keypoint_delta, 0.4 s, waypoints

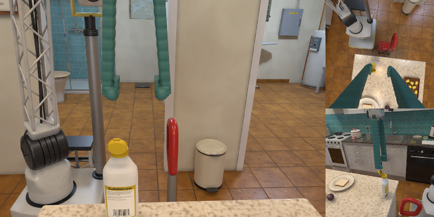R -50 147 505, 1 100 2, 100 -1 6, 73. Camera 1401, 1 36 93, 100 -2 0

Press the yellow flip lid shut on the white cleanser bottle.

R471544433556499498441501491
